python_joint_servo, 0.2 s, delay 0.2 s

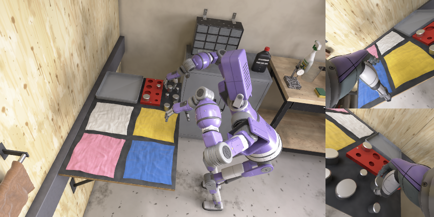R joints -6 106 49 120 77 -63 48, 509 -303 956, 0 0 -100, 100 0 0, 30, tips 15 25 124, 24 70 125, 5 70 125, -10 41 58. L joints 151 50 -75 122 88 -99 71, 455 140 1096, 0 0 -100, -100 0 0, 96, tips 15 12 123, 21 -106 124, 4 -106 125, -13 -107 122. Torso joints 308. Base. Camera 543 1015 1980, 0 -73 -69, -99 -9 9
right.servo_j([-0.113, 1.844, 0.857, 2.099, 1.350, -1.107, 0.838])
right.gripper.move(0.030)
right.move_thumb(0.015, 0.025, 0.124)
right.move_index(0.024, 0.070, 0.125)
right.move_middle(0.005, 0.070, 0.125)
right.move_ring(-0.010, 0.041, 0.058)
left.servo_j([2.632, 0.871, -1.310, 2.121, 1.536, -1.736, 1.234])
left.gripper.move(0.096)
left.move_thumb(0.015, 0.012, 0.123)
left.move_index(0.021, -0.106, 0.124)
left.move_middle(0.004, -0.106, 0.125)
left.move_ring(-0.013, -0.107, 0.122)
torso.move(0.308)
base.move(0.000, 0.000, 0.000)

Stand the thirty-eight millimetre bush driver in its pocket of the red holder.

right.servo_j([-0.129, 1.903, 0.938, 1.949, 1.461, -1.135, 0.718])
right.gripper.move(0.015)
right.move_thumb(0.017, 0.053, 0.114)
right.move_index(0.022, 0.055, 0.121)
right.move_middle(0.005, 0.055, 0.119)
right.move_ring(-0.010, 0.042, 0.056)
